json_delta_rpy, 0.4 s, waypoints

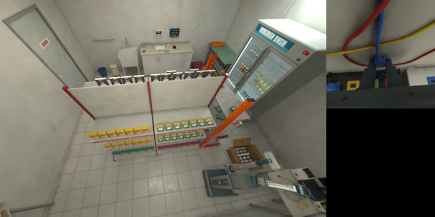R 732 -94 17, 69 12 -71, -16 99 1, 17. Base. Camera -1114 7 1804, 4 57 -82, 100 -4 2

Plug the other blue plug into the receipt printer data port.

{"arm": {"position": {"x": -4.5, "y": 24.3, "z": 42.3}, "grip": 0.00}, "base": {"forward": 0.2, "left": 0.0, "turn_left": 0.0}}
